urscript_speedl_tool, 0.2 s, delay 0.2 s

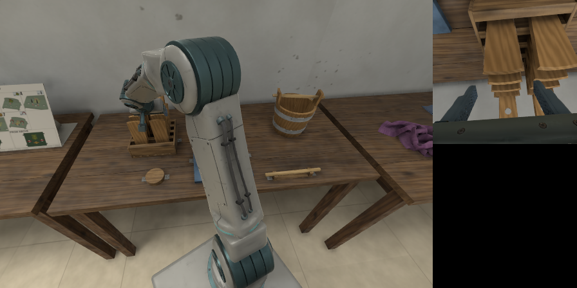R -261 453 625, -8 78 62, -99 0 -13, 85. Base. Camera 678, 0 71 70, 100 0 0

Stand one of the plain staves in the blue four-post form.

speedl(in_tool([0.035, -0.002, 0.081, 0.02, 0.01, 0.02]), a=5)
rq_move(57)
set_base([0.000, 0.000, 0.00])
